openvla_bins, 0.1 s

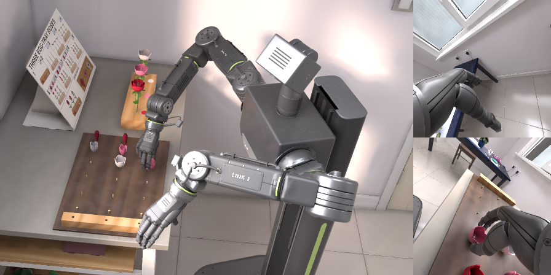R -195 84 1973, -9 76 65, -34 59 -73, 37, tips 13 14 105, 20 64 106, 5 64 106, -8 34 55, -18 33 50. L -115 219 1345, -10 75 65, 80 -33 50, 81, tips 13 10 103, 18 -89 104, 3 -90 105, -11 -90 102, -24 -88 86. Base. Camera 1402, 10 -75 -65

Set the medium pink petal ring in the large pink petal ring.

128 128 128 128 128 128 88 128 130 128 128 126 128 128 127 128 128 128 128 128 128 128 128 128 128 128 128 128 255 128 128 128 128 128 128 128 128 128 128 128 128 128 128 128 128 128 128
